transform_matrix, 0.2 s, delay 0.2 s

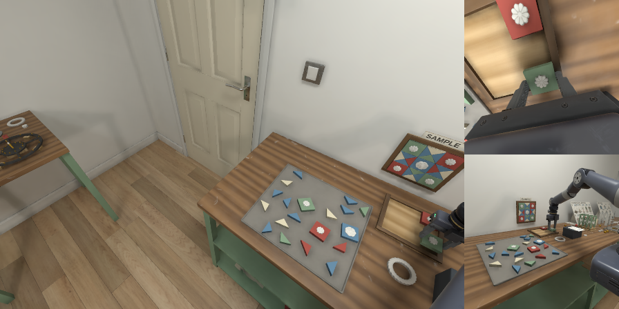R 702 -135 48, 1 0 -100, 3 -100 0, 57. Base. Camera 5 206 771, 55 46 -70, 65 -76 0
matrix: 0.999 0.034 0.008 0.702 0.034 -0.999 0.000 -0.135 0.008 0.000 -1.000 0.048; gripper: 0.057
base: 0.000 0.000 0.000

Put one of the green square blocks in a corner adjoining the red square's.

matrix: 1.000 0.027 0.007 0.701 0.027 -1.000 0.000 -0.134 0.007 0.000 -1.000 0.037; gripper: 0.052
base: 0.000 0.000 0.001
